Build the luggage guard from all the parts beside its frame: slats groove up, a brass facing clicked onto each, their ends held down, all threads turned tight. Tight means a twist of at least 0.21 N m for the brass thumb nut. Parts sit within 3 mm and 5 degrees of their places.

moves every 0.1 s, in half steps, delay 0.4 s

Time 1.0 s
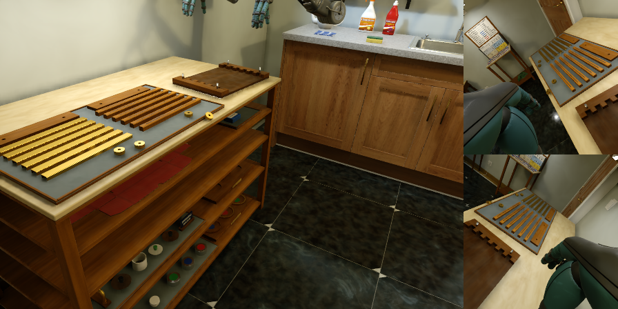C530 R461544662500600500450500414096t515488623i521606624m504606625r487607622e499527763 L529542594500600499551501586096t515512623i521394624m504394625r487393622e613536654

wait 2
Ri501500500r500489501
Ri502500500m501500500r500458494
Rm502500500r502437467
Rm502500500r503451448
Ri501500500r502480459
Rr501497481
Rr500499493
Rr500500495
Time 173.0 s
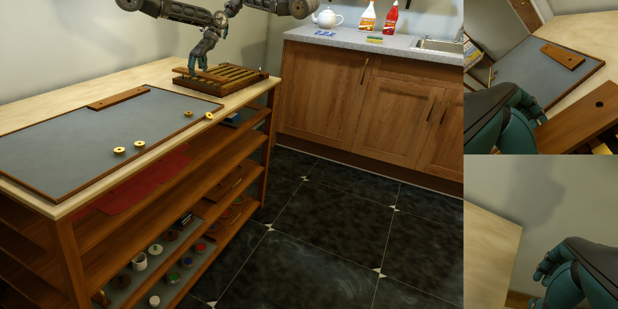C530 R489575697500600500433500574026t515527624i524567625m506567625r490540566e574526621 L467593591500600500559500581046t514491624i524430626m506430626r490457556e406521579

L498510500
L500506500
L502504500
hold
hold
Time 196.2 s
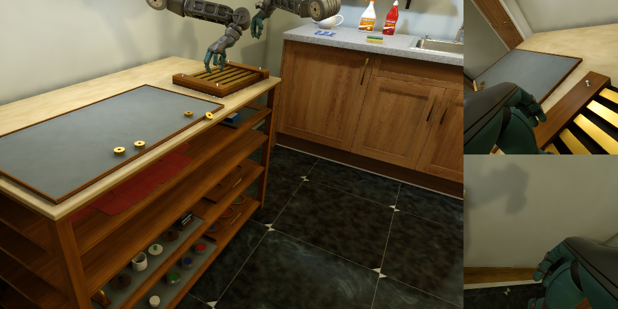C530 R535575709500600500459500591026t515527624i524567625m506567625r490540566e592526611 L485589591493600506577502564045t515484625i523424626m506423626r490459566e426524622

L511508391514482510500
L511510391514482510500
L511510391512482510500
L509508391512482510500
L509508391514484510500e531510416
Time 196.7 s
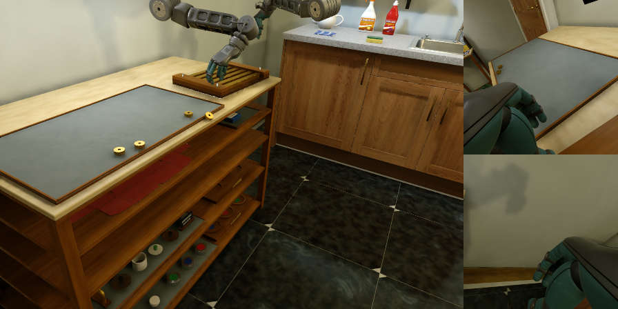C530 R535575709500600500459500591026t515527624i524567625m506567625r490540566e592526611 L487592563482597516565500576041t515481624i523425625m506425625r490460566e434532606

L509508391514484510500
L509510391512482510500
L510516397511482508500
L508524410511484508500e530488422
L505532441507490505500e518488436
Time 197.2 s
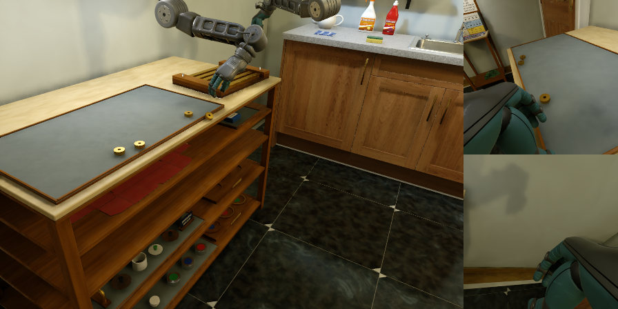C530 R535575709500600500459500591026t515527624i524567625m506567625r490540566e592526611 L489594535470592524553495585042t515481624i523425625m506424625r490460566e443537586

L502536471e509492464
L499526496
hold
hold
L500500500
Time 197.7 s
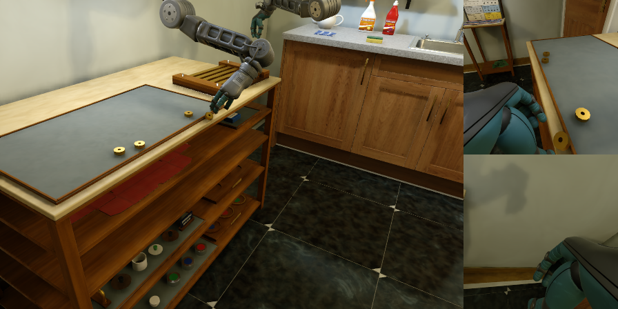C530 R535575709500600500459500591026t515527624i524567625m506567625r490540566e592526611 L491600513460587528543491590042t515481624i523425625m506424625r490460566e451535566

L498502500
L489506506504500501500
L475512510507500503500
L468518513507500503500
L470522515505500503500
L478522514
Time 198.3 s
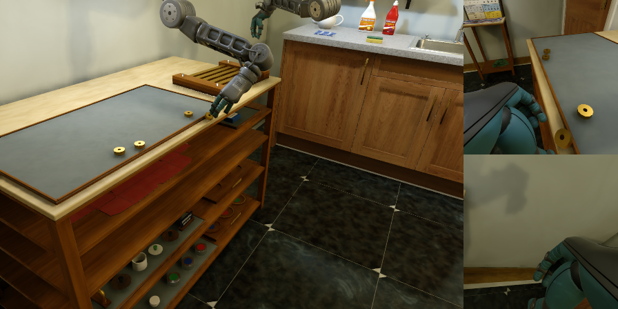C530 R535575709500600500459500591026t515527624i524567625m506567625r490540566e592526611 L491603513460588527542491590042t515481624i523425625m506424625r490460566e452535565

L487520508
L494512503
hold
hold
hold
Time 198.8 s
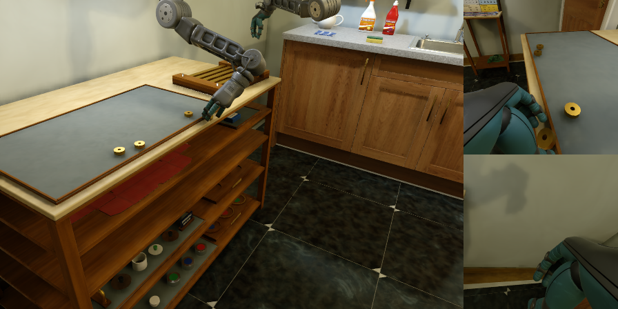C530 R535575709500600500459500591026t515527624i524567625m506567625r490540566e592526611 L484607517458585531543488590042t515481624i523425625m506424625r490460566e448535566

hold
L500500502
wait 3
Lt500495500i500504500m500505500
hold
Li500504500m500505500
Lt500496500i500504500m500505500
Li500504500m500505500
Lt500497500i500504500m500505500
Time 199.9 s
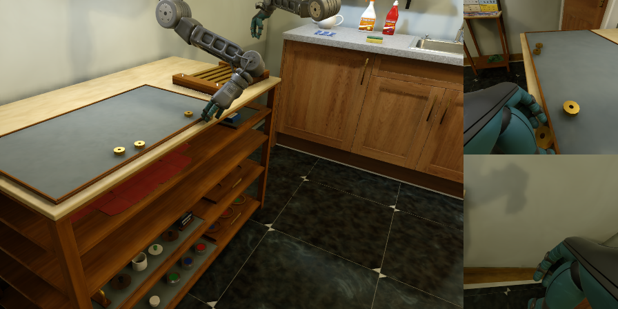C530 R535575709500600500459500591026t515527624i524567625m506567625r490540566e592526611 L484608517458585531543488590037t515479624i523427625m506427625r490460566e448535567

Lt500497500i500504500m500505500
Lt500496500i500504500m501500500
Lt500501500i500504500m500499500
Lt500497499i500501500m500503499
Lt500491498i500503499m500507498r500500498
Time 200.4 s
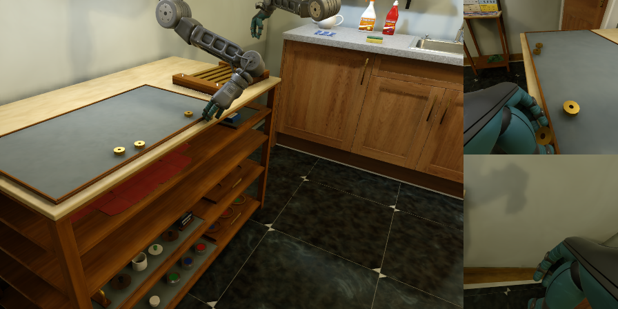C530 R535575709500600500459500591026t515527624i524567625m506567625r490540566e592526611 L484608517458585531543488590026t515474624i523433625m506434626r490460566e448535567

Lt501489498m500506498r500500497
L500492502500500498500t501488497i499504498m500506498r500500497
L498478502497500494500t501487497i499505499r500500497
L494456501485502482500i499506499m499507498r500500497
L492432501470504464500t501487497r500500497e409500528
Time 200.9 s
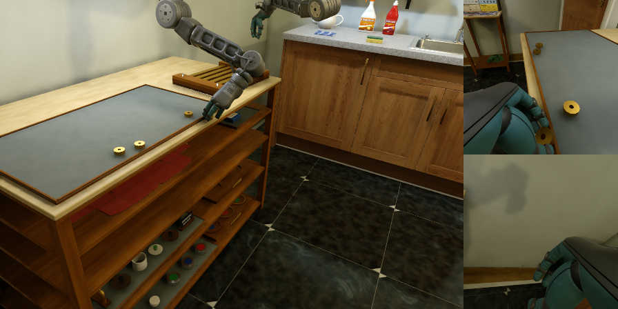C530 R535575709500600500459500591026t515527624i524567625m506567625r490540566e592526611 L484608517458585531543488590023t515474624i524435625m507435625r490460565e448535567

L492418511462502453500t501486496r500500497e383492530
L501416532462492449500t501484496i499507498m500508497r500499497e379482541
L515428558469482454500t501483495i499508497m500509496r500499497
L530460586484472472500t500492498i499505499m500505499
L542488601494464489500t499511504i501495502m501496503r500500501
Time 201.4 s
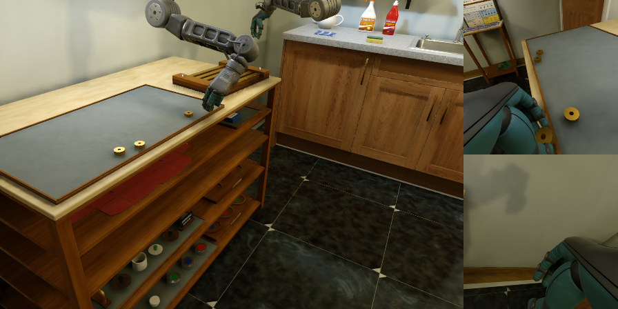C530 R535575709500600500459500591026t515527624i524567625m506567625r490540566e592526611 L484598517475595519542493590022t515473624i524436625m506436626r490460560e438536571

L549500604500460498500t499509504i501498502m501499503r500501509
L545502604500458500500t499505504i501500502m500501502
L539502593500464500500t500498501i500504500m500505500
L521502555500480500500t500495500i500505500m500505500
Lt500494500i500506500m500505500
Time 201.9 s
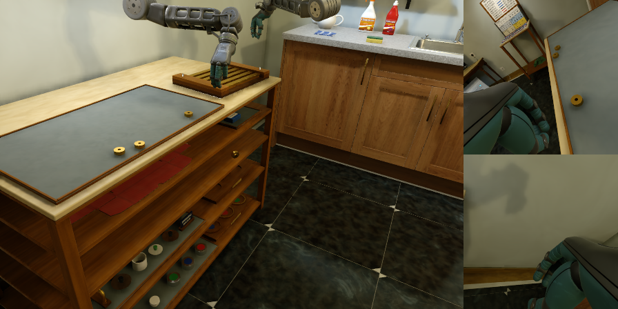C530 R535575709500600500459500591026t515527624i524567625m506567625r490540566e592526611 L491586535500600500521500598005t516462623i523441625m506442624r490459558e415531581

L500500498t500495500i500505500
Lt500497499i500502499m500502499
Lt501491496i499505498m499505497r500500498
L500500500t501485494i498507497m499508496r500500497
Lt500494498i499503499m500503499r500500497
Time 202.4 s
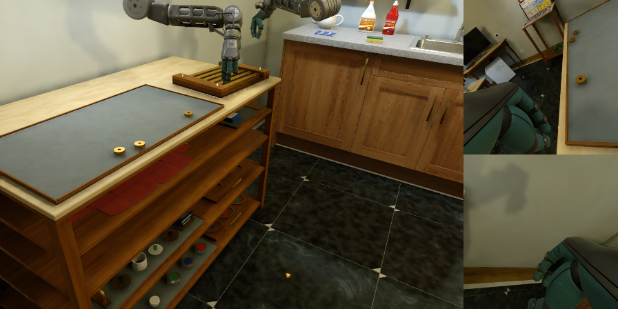C530 R535575709500600500459500591026t515527624i524567625m506567625r490540566e592526611 L497586550500600500500500600000t515460625i524446626m506449626r490460566e413530585

Lt500497500i500501500m500501500r500500497
Lr500500497
Lm500502499r500499498
hold
Li499502499
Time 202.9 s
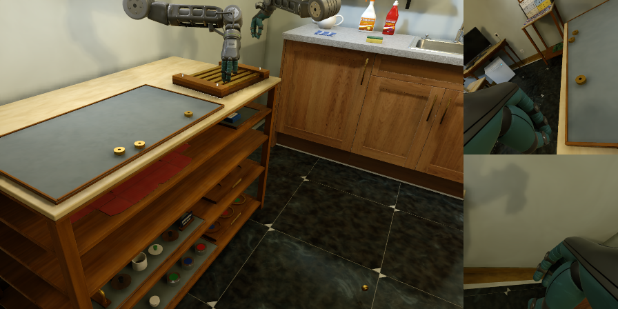C530 R535575709500600500459500591026t515527624i524567625m506567625r490540566e592526611 L497586550500600500501500600000t515457624i523449625m506450625r490460563e413530585

hold
hold
hold
hold
hold
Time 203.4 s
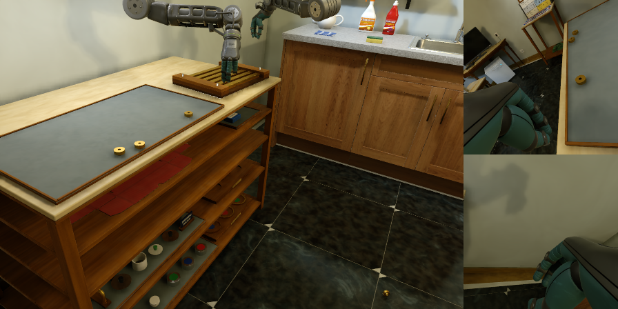C530 R535575709500600500459500591026t515527624i524567625m506567625r490540566e592526611 L497586550500600500501500600000t515458625i524448625m506450625r490459560e413530585

hold
hold
hold
Lt500503500i501496501m500495501r500500501
Lt499519501i501483502m501481501r500501503
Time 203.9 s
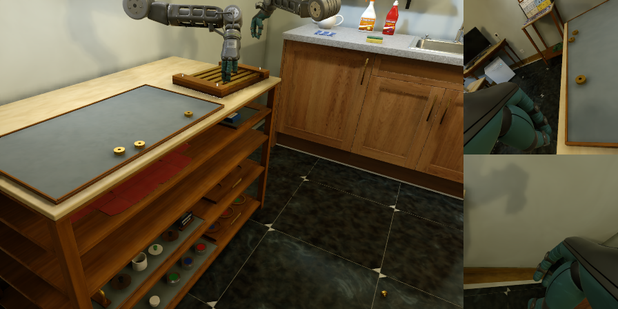C530 R535575709500600500459500591026t515527624i524567625m506567625r490540566e592526611 L497586550500600500501500600000t515458625i523448625m506450625r490459560e413530585

Lt499532500i501471501m501470501r500501505
Lt500530499m500471499
Li499482498
Lr500500501
hold
hold
